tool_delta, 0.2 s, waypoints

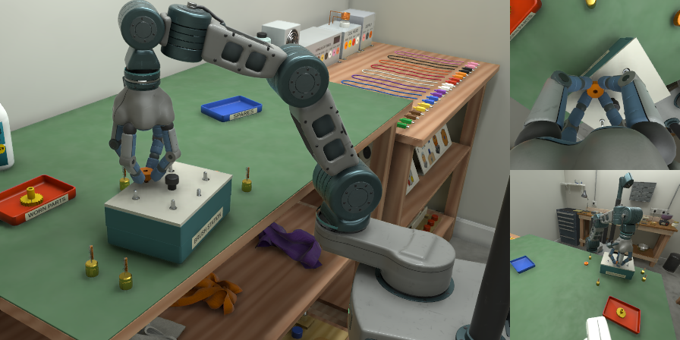R -174 486 979, 0 100 0, 93 0 -35, 22, tips 0 -20 156, 20 0 157, 0 21 157, -21 0 157. Base. Camera 1653, 2 44 90, 100 -5 0

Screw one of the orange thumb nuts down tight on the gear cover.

R500500500500500550486t500511494i477501488m501478488r523501487 B500500500
